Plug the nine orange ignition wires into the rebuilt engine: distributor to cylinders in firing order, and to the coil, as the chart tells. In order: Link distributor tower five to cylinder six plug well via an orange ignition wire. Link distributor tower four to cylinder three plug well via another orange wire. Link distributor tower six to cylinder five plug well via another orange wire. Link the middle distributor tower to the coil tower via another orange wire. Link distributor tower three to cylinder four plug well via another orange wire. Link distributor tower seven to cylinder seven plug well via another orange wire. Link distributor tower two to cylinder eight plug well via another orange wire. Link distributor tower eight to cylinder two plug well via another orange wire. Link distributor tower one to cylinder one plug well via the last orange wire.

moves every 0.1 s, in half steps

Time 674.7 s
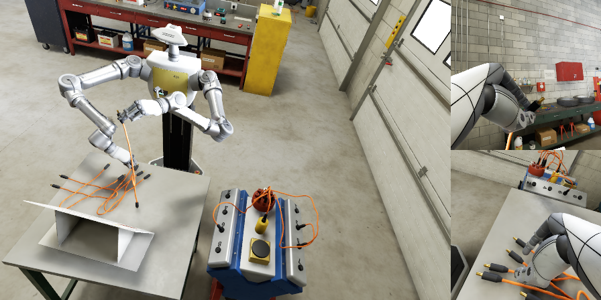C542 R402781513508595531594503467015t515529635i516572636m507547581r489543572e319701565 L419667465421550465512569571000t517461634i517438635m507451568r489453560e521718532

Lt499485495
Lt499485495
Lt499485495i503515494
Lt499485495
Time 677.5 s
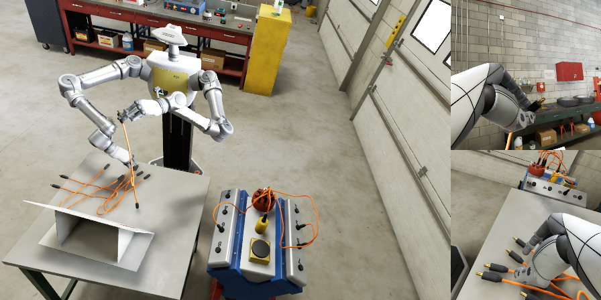C542 R402781513508595531594503467015t515529635i516572636m507547581r489543572e319701565 L419667465421550465512569571000t517461634i518439635m507451568r489453560e521718532

Lt501485495
Lt501485495
Lt501485495
Lt501485495
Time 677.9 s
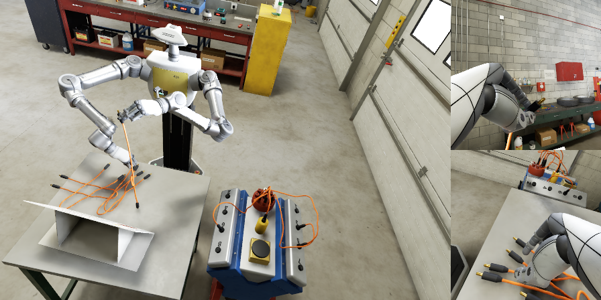C542 R402781513508595531594503467015t515529635i516572636m507547581r489543572e319701565 L419667465421550465512569571000t517461634i518439635m507451568r489453560e521718532

Lt501485495
Lt501485495
Lt501485495
Lt501485495
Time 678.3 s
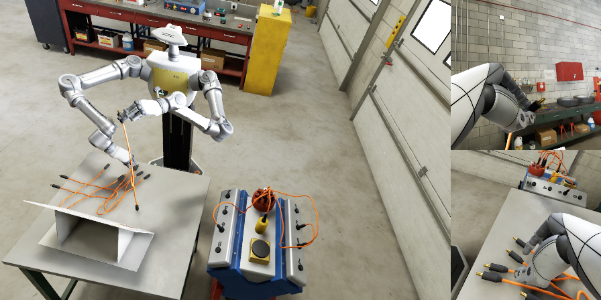C542 R402781513508595531594503467015t515529635i516572636m507547581r489543572e319701565 L419667465421550465512569571000t517461634i518439635m507451568r489453560e521718532

Lt501485495
Lt501485495
Lt501485495
Lt501485495
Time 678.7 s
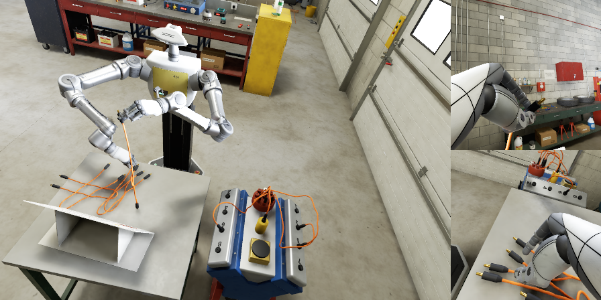C542 R402781513508595531594503467015t515529635i516572636m507547581r489543572e319701565 L419667465421550465512569571000t517461634i518439635m507451568r489453560e521718532

Lt501485495
Lt501485495i501514495
Lt501485495
Lt501485495i502514495
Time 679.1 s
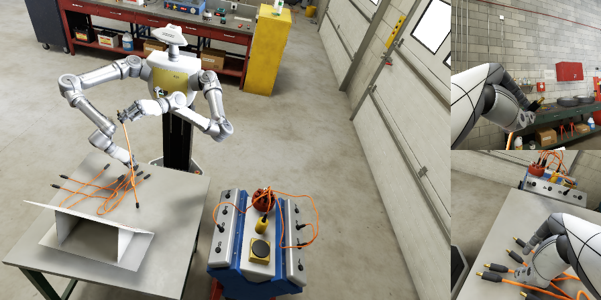C542 R402781513508595531594503467015t515529635i516572636m507547581r489543572e319701565 L419667465421550465512569571000t517461634i517438635m507451568r489453560e521718532

Lt501485495
Lt501485495
Lt501485495
Lt501485495
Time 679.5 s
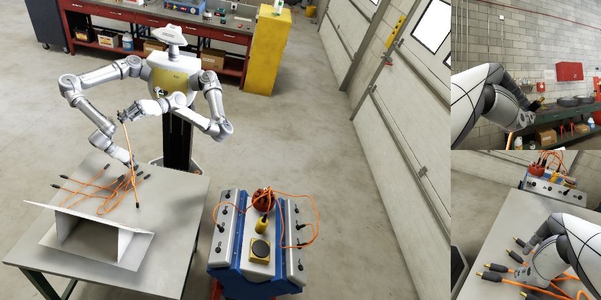C542 R402781513508595531594503467015t515529635i516572636m507547581r489543572e319701565 L419667465421550465512569571000t517461634i517438635m507451568r489453560e521718532

Lt501485495
Lt501485495
Lt501485495
Lt501485495
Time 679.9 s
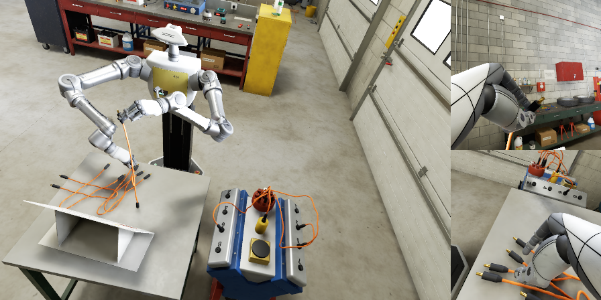C542 R402781513508595531594503467015t515529635i516572636m507547581r489543572e319701565 L419667465421550465512569571000t517461634i517438635m507451568r489453560e521718532

Lt501485495
Lt501485495
Lt501485495
Lt501485495
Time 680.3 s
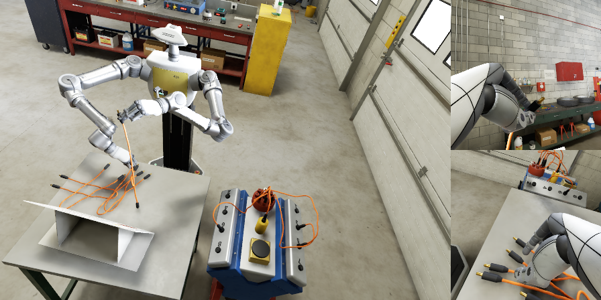C542 R402781513508595531594503467015t515529635i516572636m507547581r489543572e319701565 L419667465421550465512569571000t517461634i517438635m507451568r489453560e521718532

Lt501485495
Lt501485495i502515494
Lt501485495
Lt501485495
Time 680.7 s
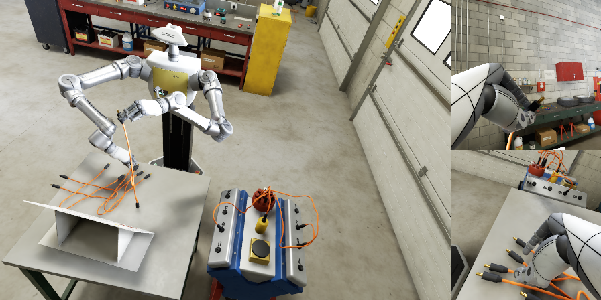C542 R402781513508595531594503467015t515529635i516572636m507547581r489543572e319701565 L419667465421550465512569571000t517461634i517438635m507451568r489453560e521718532

Lt501485495
Lt501485495
Lt501485495
Lt501485495
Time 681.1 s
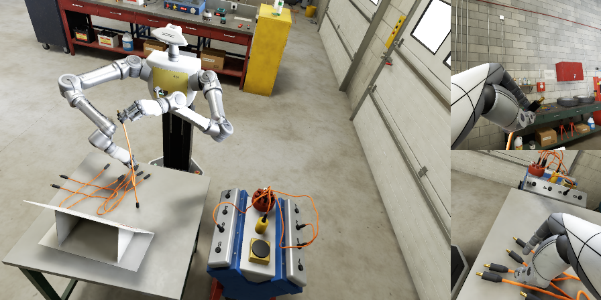C542 R402781513508595531594503467015t515529635i516572636m507547581r489543572e319701565 L419667465421550465512569571000t517461634i517438635m507451568r489453560e521718532

Lt501485495
Lt501485495
Lt501485495
Lt501485495
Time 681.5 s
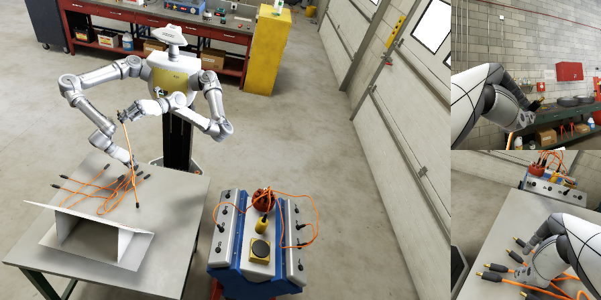C542 R402781513508595531594503467015t515529635i516572636m507547581r489543572e319701565 L419667465421550465512569571000t517461634i517438635m507451568r489453560e521718532

Lt501485495
Lt501485495
Lt501485495
Lt501485495
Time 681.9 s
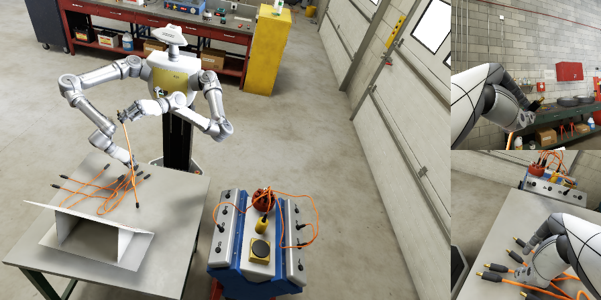C542 R402781513508595531594503467015t515529635i516572636m507547581r489543572e319701565 L419667465421550465512569571000t517461634i517438635m507451568r489453560e521718532

Lt501485495
Lt501485495
Lt501485495
Lt501485495
Lt501485495
Lt501485495
Lt501485495
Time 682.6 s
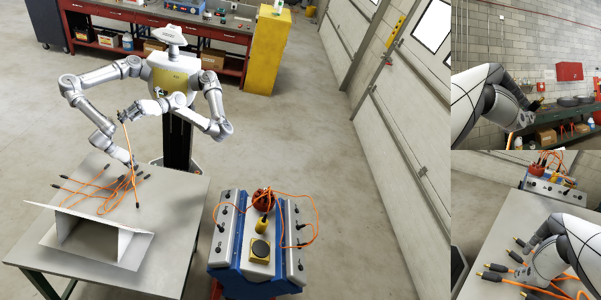C542 R402781513508595531594503467015t515529635i516572636m507547581r489543572e319701565 L419667465421550465512569571000t517461634i517438635m507451568r489453560e521718532

Lt501485495
Lt501485495
Lt501485495
Lt501485495
Lt501485495
Lt501485495
Lt501485495
Lt501485495
Lt500485495
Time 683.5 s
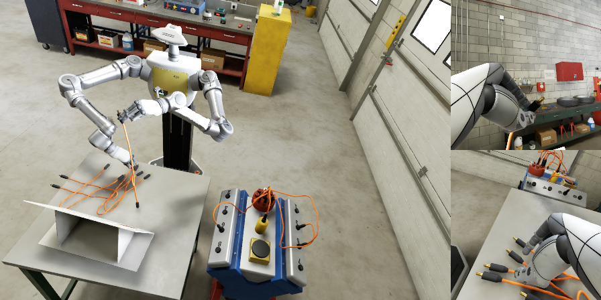C542 R402781513508595531594503467015t515529635i516572636m507547581r489543572e319701565 L419667465421550465512569571000t517461634i517438635m507451568r489453560e521718532

Lt500485495
Lt500485495
Lt500485495
Lt500485495
Lt500485495
Lt500485495
Lt500485495
Lt500485495
Lt500485495
Lt500485495
Lt500485495
Lt500485495
Lt500485495
Lt500485495
Lt500485495
Lt500485495
Lt500485495
Lt500485495
Lt500485495
Lt500485495
Lt500485495
Lt500485495
Lt500485495
Lt500485495
Lt500485495
Lt500485495
Lt500485495
Lt500485495
Lt500485495
Lt500485495
Lt500485495
Lt500485495
Lt500485495
Lt500485495
Lt500485495
Lt500485495
Lt500485495
Lt500485495
Lt500485495
Lt500485495
Lt500485495
Lt500485495
Lt500485495
Lt500485495
Lt500485495
Lt499485495
Lt499485495
Lt499485495
Lt499485495
Lt499485495
Lt499485495
Lt499485495
Lt499485495
Lt499485495
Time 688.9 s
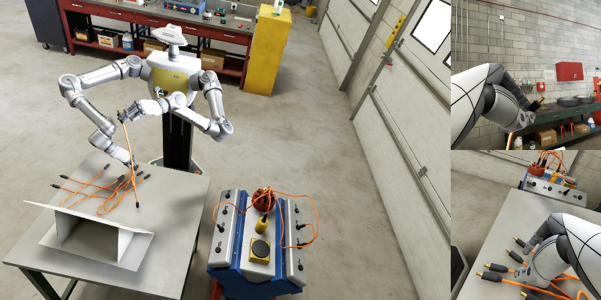C542 R402781513508595531594503467015t515529635i516572636m507547581r489543572e319701565 L419667465421550465512569571000t517461634i517438635m507451568r489453560e521718532

Lt499485495 B499500503
Lt499485495 B498500515
R503498503 Lt499485495 B496499532
Lt499485495 B494499548
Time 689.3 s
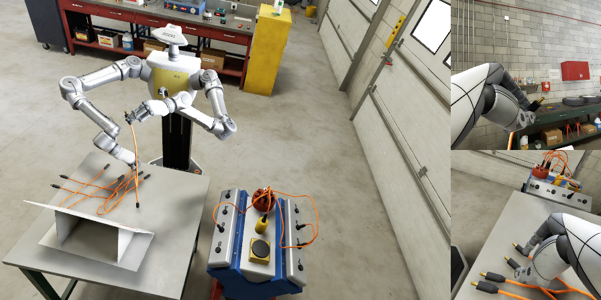C542 R410781512506595532596503472015t515529635i516572636m507547581r489543572e323701560 L429667464423550460508569572000t517461634i517438635m507451568r489453560e526718536

Lt499485495 B492499560
Lt499485495 B491499567
Lt499485495 B492499568
Lt499485495 B492499563
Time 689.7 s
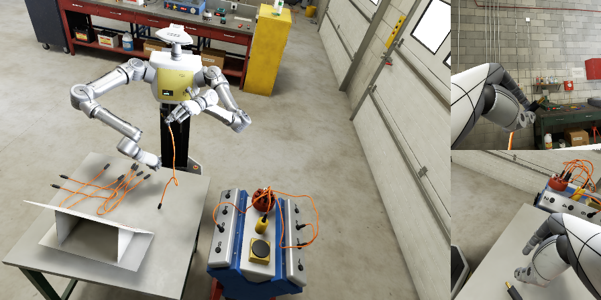C542 R434781512501595532599503489015t515529635i516572636m507547581r489543572e342701543 L462667468431550448496569572000t517461634i517438635m507451568r489453560e546718557

Lt499485495 B493499551
Lt499485495 B495499536
Lt499485495 B498500519
Lt499485495
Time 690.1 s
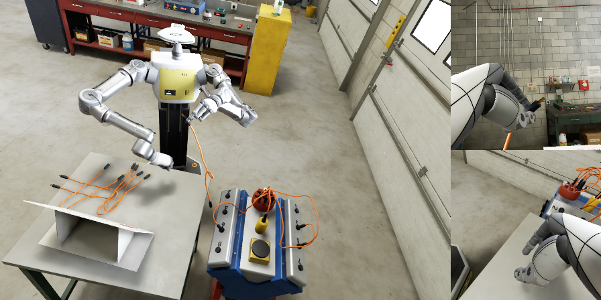C542 R450781514497595532600503500015t515529635i516572636m507547581r489543572e355701535 L482667474437550441488569571000t517461634i517438635m507451568r489453560e556718571

Lt499485495
Lt499485495
Lt499485495
Lt499485495
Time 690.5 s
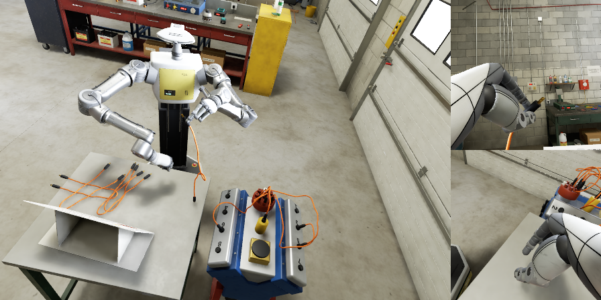C542 R450781513497595532600503500015t515529635i516572636m507547581r489543572e355701535 L482667473437550441488569571000t517461634i517438635m507451568r489453560e556718571

Lt499485495
Lt499485495
Lt499485495
Lt499485495
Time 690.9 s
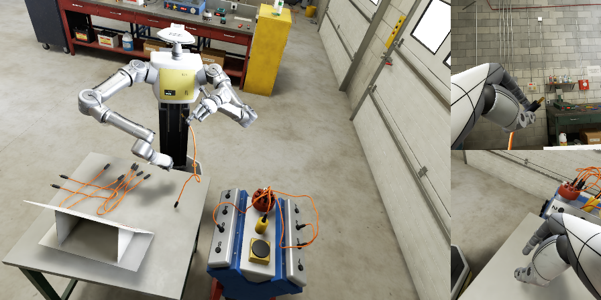C542 R450781513497595532600503500015t515529635i516572636m507547581r489543572e355701535 L482667473437550441488569571000t517461634i517438635m507451568r489453560e556718571

Lt499485495
Lt499485495
Lt499485495
Lt499485495
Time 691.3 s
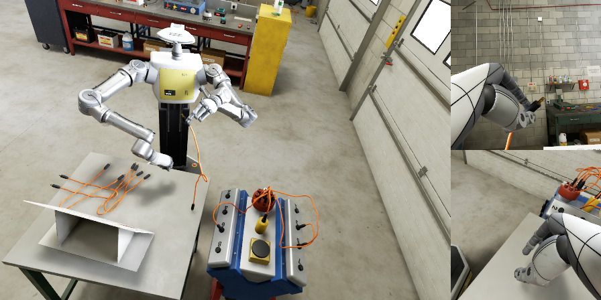C542 R450781514497595532600503500015t515529635i516572636m507547581r489543572e355701535 L482667473437550441488569571000t517461634i517438635m507451568r489453560e556718571

Lt499485495
Lt499485495
R498496501 L499498504t499485495
R493494498 L494496508t499485495
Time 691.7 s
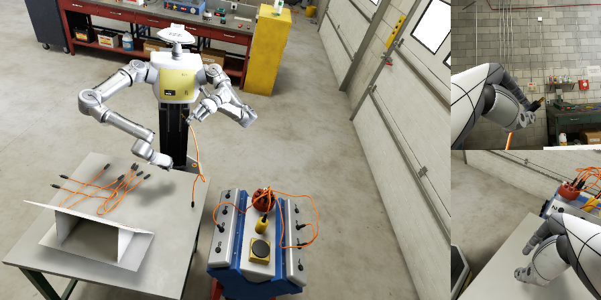C542 R449781513497595532600503500015t515529635i516572636m507547581r489543572e355701535 L482667474437550441488569571000t517461634i517438635m507451568r489453560e556718571

R485490489498498499500 L483492515t499485495
R474486480494496500500 L471488522t499485495
R463480470492494500500 L458484530t499485495
R452474459492494500500 L444480537t499482493i503518492
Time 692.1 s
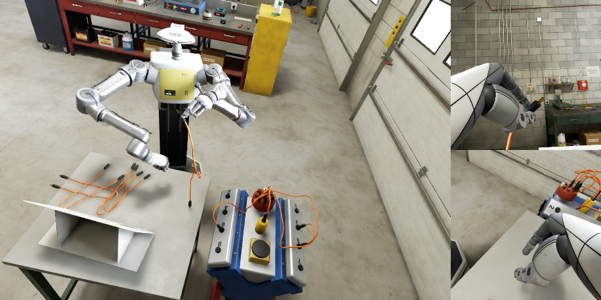C542 R444778508497596528600503503015t515529635i516572636m507547581r489543572e352701536 L475665478437550441488569571000t517461634i517438635m507451568r489453560e554718569

R442468451489492499500 L433478546t499478491i504522490
R434466445487490499500e483488506 L426476550t500474489i505525488
R429464440487490499500e487486505 L423474553t501471487i505527486
R430462438487490499500e492488502 L419472554t501469486i503530484
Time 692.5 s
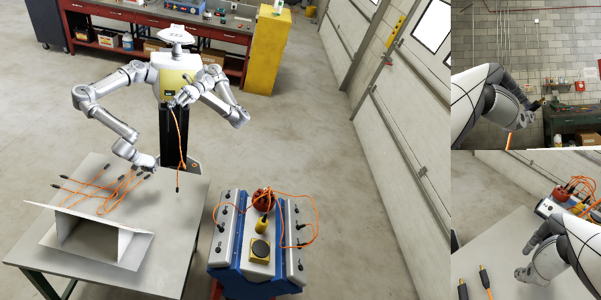C542 R430771495497598519600502509015t515529635i516572636m507547581r489543572e347698538 L459660487437550441488569571000t517460633i518439635m507451568r489453560e545717564

R431462440487490499500 L421472556t502468485i506532483
R431464440486490502500 L423474555500498500500t502468485
R431464441486490502500 L425476553t502468484
R436464444488492501500 L430482547t501468484e447478481
